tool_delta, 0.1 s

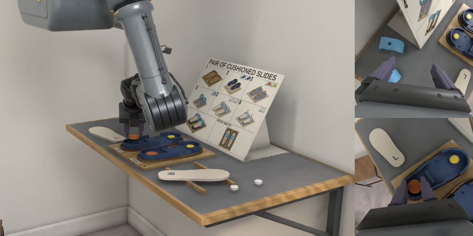R -138 499 1635, -6 83 56, 99 0 12, 35. L -52 428 1953, 39 88 -26, -55 0 -84, 94. Base. Camera 1361, 0 26 96, 100 -1 0

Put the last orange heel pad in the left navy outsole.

R499500504500500500496 L500500500 B500500500
